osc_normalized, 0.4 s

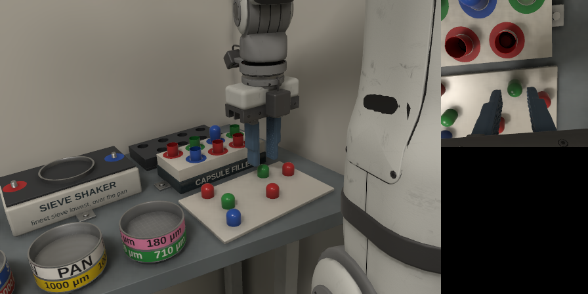R 389 -131 45, 0 0 -100, 3 -100 0, 29. Camera -38 210 305, 78 -47 -41, -54 -84 -5

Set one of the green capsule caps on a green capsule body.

[-0.001, 0.000, -0.115, 0.000, 0.000, 0.000, 0.47]
